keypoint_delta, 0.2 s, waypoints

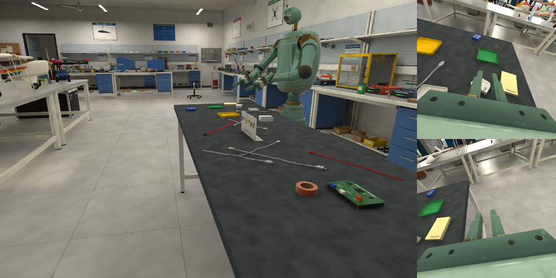R 231 217 2410, -90 41 -15, -16 1 99, 19. L 299 216 2051, -90 40 -15, -16 -1 99, 19. Base. Camera 354, 0 29 96, 100 0 0

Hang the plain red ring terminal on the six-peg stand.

R500500499500500500500499500 L500500499501500500501500500 B500512503
